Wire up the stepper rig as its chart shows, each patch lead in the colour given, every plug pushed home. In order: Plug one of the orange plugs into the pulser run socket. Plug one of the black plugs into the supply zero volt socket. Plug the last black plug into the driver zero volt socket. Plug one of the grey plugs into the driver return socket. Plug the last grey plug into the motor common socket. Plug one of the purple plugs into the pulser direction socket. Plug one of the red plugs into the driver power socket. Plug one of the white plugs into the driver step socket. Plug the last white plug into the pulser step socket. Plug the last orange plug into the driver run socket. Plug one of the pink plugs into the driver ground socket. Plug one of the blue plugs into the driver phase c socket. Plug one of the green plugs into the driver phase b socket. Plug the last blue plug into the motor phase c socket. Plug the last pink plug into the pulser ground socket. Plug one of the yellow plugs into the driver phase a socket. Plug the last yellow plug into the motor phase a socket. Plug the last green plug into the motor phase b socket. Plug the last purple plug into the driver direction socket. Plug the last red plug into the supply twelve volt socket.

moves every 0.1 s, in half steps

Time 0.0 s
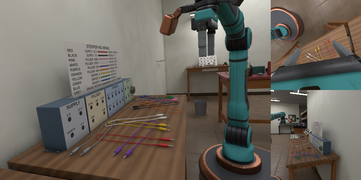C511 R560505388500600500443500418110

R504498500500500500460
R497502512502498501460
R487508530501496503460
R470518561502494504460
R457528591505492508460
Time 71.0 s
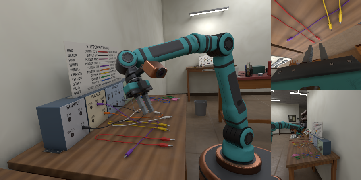C511 R512556404536586465569501572022

R567552438507414504500
R554544448505432503500
R539532465503454502500
R523516481502474501500
R511504493
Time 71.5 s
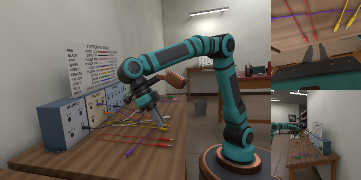C511 R521564395544588484533500594022

hold
R503498499
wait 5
R502498501
hold
hold
R506512501496500488500
R509528501492502474500
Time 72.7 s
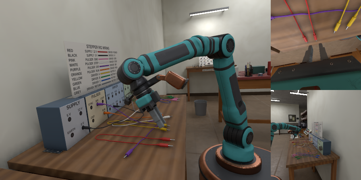C511 R522565395545588484533500594022

R513550498485502459500
R515558498482502452500
R515554498484502460500
R512542500490502473500
R507522500
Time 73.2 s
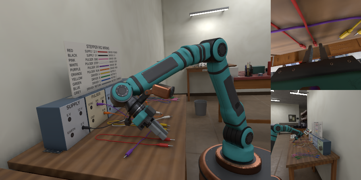C511 R524577394568569475535500594022

R503510502498500496478
hold
R502498501500500500500
hold
hold
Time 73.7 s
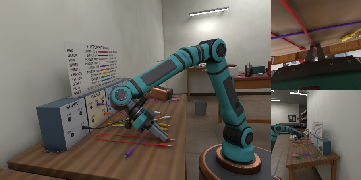C511 R524578394570567474535500594011

hold
R503478499504504509500
R503458499508510519500
R502428504511520528500
R500416512513534529500
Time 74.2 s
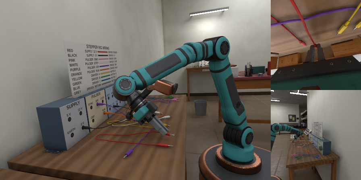C511 R524571395560575473542499591011

R491418530511556521500
R483430548504578509500
R474442564497594501500
R467444571492602498500
R464446576492606498500
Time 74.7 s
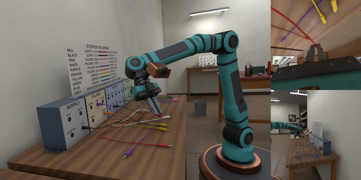C511 R518556406530578445588499548011

R462448580491608499500
R460452583490608501500
R455460587491608504500
R446470594491610504500
R441484600492610505500
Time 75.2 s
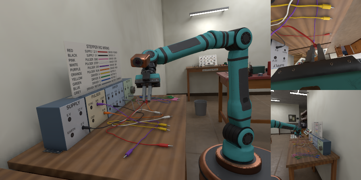C511 R508547425478574436594499467011

R435498608493610508500
R432510613495606509500
R438518603497594510500
R445520588498580508500
R452522576500570507500
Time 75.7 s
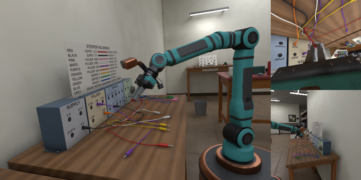C511 R493551447437569464549499413011

R456520569500566507500
R463518566500562507500
R465516566500558507500
R465518566501558505500
R459522569501560505500
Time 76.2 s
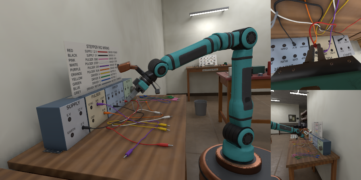C511 R484555462425566496504499400011

R453528575503562507500
R447536573503556507500
R441550560504542505500
R441556544503526502500
R446554528502514501500
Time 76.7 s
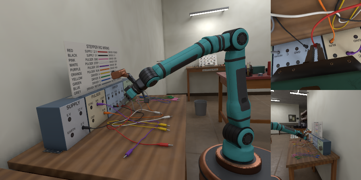C511 R472565475426564522472500404011

R461540519
R478522510
R491506504
hold
hold
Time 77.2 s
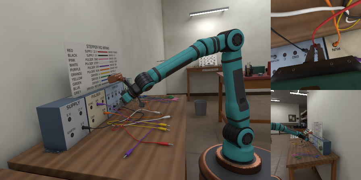C511 R467569476427564523470500405011

hold
hold
R500496500499500497500
R497494501499500495500
R493494500499500495500
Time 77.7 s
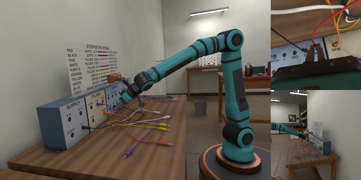C511 R466569476428565523470500405011

R490494501
R489496503
R488496504
hold
hold
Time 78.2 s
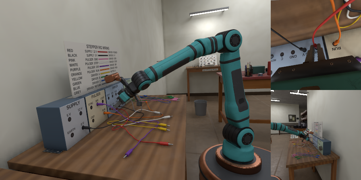C511 R464569477428566523470500405011

hold
hold
R492500502
R484500504
R478500506
R480500507
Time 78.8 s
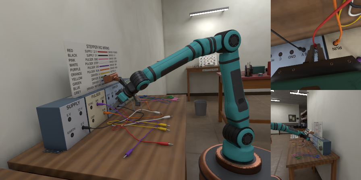C511 R462569477429566523469501405011

R483500506
hold
R495500501
R500500500
hold
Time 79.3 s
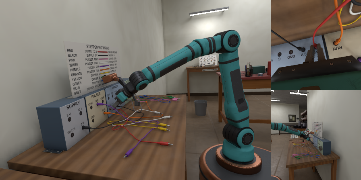C511 R461569477429566523470500405011

R502500501
hold
hold
R503496499
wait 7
R503496499500500500515
R503496499500500500511
